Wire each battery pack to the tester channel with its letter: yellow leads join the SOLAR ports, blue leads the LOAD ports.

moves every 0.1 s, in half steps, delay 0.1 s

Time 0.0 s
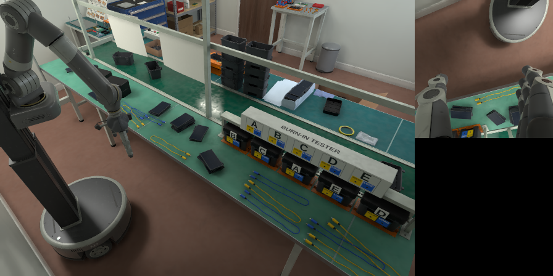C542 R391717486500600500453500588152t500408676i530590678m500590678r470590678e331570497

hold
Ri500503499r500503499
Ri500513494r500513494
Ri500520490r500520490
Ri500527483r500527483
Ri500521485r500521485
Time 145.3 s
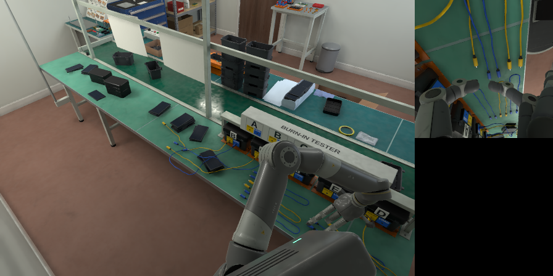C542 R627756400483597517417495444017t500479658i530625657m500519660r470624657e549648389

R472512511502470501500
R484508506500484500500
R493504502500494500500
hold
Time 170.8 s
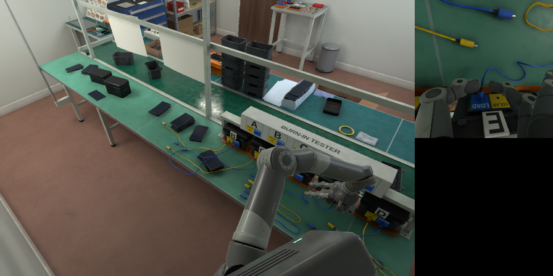C542 R637765420497598518422486561016t500479658i530625657m500519660r470624657e551659394

R455456445501470496500e456452493
R459458446500446494500
R465470451501436496500
R471482455501434496500
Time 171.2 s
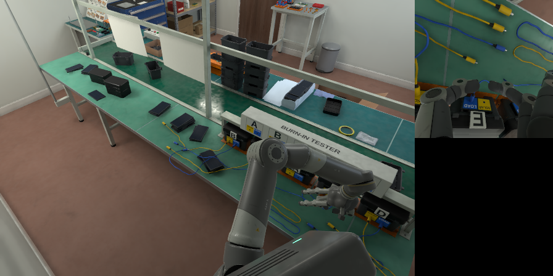C542 R628756408495598518407489536016t500479658i530625657m500519660r470624657e541648392

R472490457503434495500
R471496459505436497500
R471500459505436497500
R474506458505434497500
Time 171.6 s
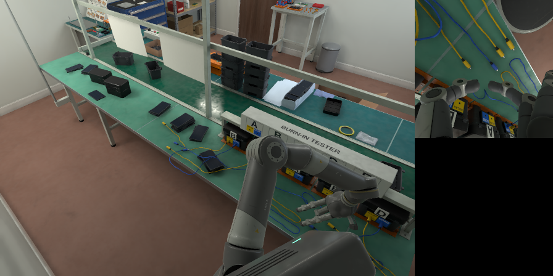C542 R621754398489598518401492486016t500479658i530625657m500519660r470625657e540643389

R471510459505434497500
R473514460504438499500
R476516465506444500500e506506502
R481516472506454502500
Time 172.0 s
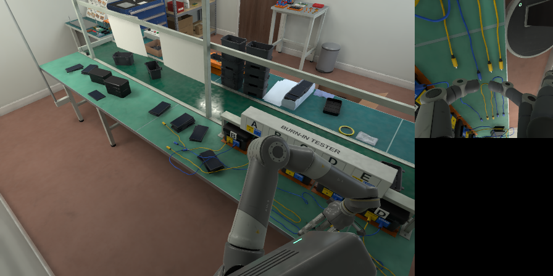C542 R615757389483597515420495440016t500479658i530625657m500519660r470625657e541641388

R486512482502470501500
R492508490500484500500
R497504495500492500500
hold
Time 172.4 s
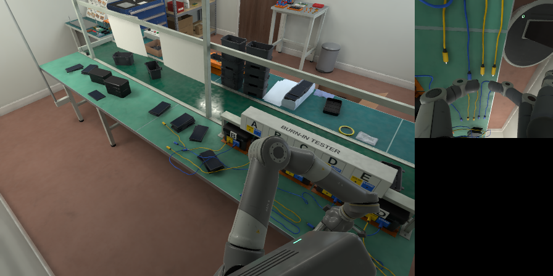C542 R612759385480597513434497425016t500479658i530625657m500519660r470625657e542643388

hold
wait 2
R500520500
R500542500
R501562498
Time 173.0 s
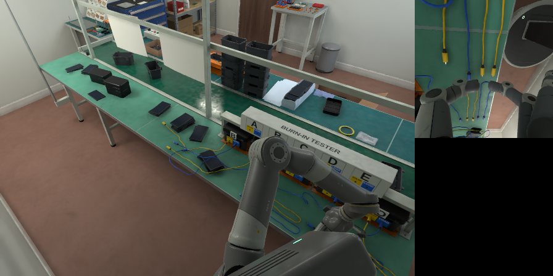C542 R612761385480597513434497425016t500479658i530625657m500519660r470625657e542644389

R502570499500498500500
R502560499
R501544498
R499526498
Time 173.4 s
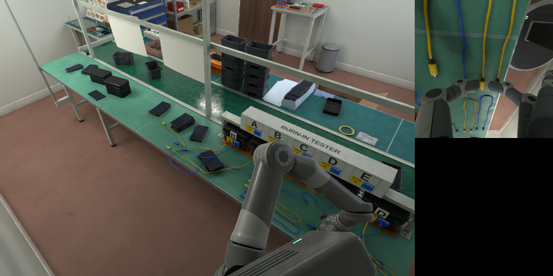C542 R613775385479597513435496424016t500479658i530625657m500519660r470625657e547652392

R498516499
hold
R500502500
hold
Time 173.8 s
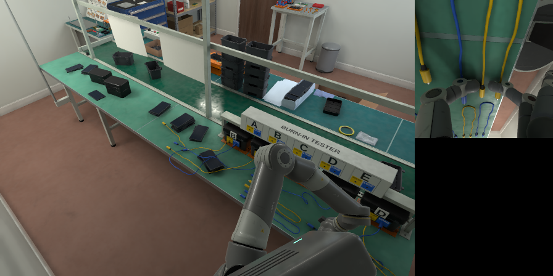C542 R613779385479597513435496424016t500480658i530625657m500518660r470625657e548655393

hold
hold
Rt500504500m500495500
hold
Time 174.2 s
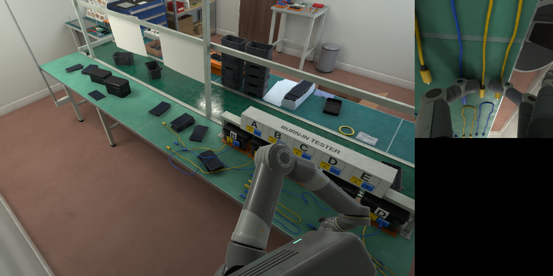C542 R613779385479597513435496424015t500480658i530625657m500518660r470625657e548655393

Rt500504500m500495500
Rt500504500m500495500
Rm500495500
Rt500504500m500495500
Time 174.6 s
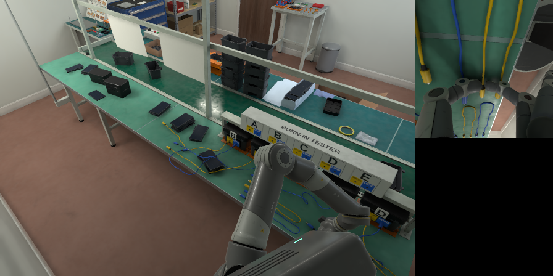C542 R613779385479597513435496424004t500484658i530625657m500512660r470625657e548655393

Rt500504500m500495500
Rt500501500m500495500
Rt500502499m500496498r500499501
Rt500503498i500497503m500494496r500494505
